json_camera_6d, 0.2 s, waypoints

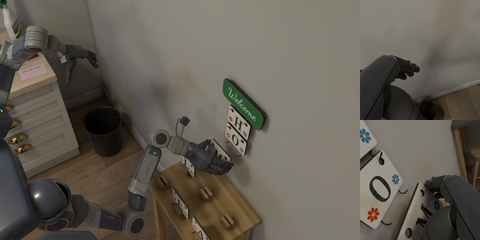R 145 120 1437, 72 -2 69, 53 66 -54, 96, tips 15 -14 122, 21 110 122, 4 108 123, -13 108 121, -28 104 102. L -356 -173 1448, 0 64 77, -72 54 -44, 96, tips 15 12 123, 21 -106 124, 4 -106 125, -13 -107 122, -28 -104 102. Base. Camera 1428, 0 -64 -77
{"right": {"position": [0.145, 0.120, 1.437], "rotation": [0.444, -0.755, -0.483, 0.532, 0.656, -0.536], "gripper": 0.096, "thumb": [0.015, -0.014, 0.122], "index": [0.021, 0.110, 0.122], "middle": [0.004, 0.108, 0.123], "ring": [-0.013, 0.108, 0.121], "little": [-0.028, 0.104, 0.102]}, "left": {"position": [-0.356, -0.173, 1.448], "rotation": [0.696, 0.552, -0.459, -0.718, 0.535, -0.444], "gripper": 0.096, "thumb": [0.015, 0.012, 0.123], "index": [0.021, -0.106, 0.124], "middle": [0.004, -0.106, 0.125], "ring": [-0.013, -0.107, 0.122], "little": [-0.028, -0.104, 0.102]}, "base": [0.000, 0.000, 0.000]}

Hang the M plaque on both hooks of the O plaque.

{"right": {"position": [0.163, 0.120, 1.433], "rotation": [0.450, -0.755, -0.477, 0.530, 0.656, -0.538], "gripper": 0.093, "thumb": [0.014, -0.004, 0.124], "index": [0.021, 0.100, 0.125], "middle": [0.004, 0.106, 0.124], "ring": [-0.012, 0.102, 0.123], "little": [-0.028, 0.104, 0.102]}, "left": {"position": [-0.357, -0.173, 1.448], "rotation": [0.695, 0.553, -0.459, -0.719, 0.536, -0.444], "gripper": 0.096, "thumb": [0.015, 0.012, 0.123], "index": [0.021, -0.106, 0.124], "middle": [0.004, -0.106, 0.125], "ring": [-0.013, -0.107, 0.122], "little": [-0.028, -0.104, 0.102]}, "base": [0.000, 0.000, 0.000]}
